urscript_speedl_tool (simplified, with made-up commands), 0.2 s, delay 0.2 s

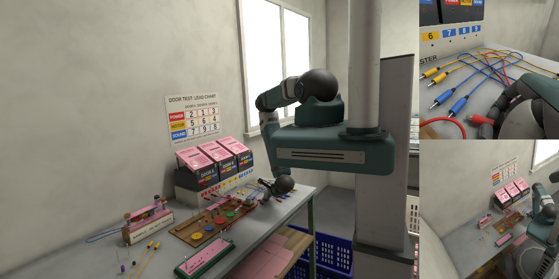R 208 532 1050, -52 81 28, 46 -1 89, 0, tips 19 36 105, 19 58 106, 6 43 66. Camera 527, -2 18 98, 99 10 0

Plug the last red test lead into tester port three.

speedl(in_tool([0.040, 0.000, -0.055, 0.00, 0.00, 0.00]), a=5)
rq_move(255)
set_thumb([0.005, 0.003, -0.004])
set_index([0.004, -0.005, -0.004])
set_middle([0.000, 0.004, -0.005])
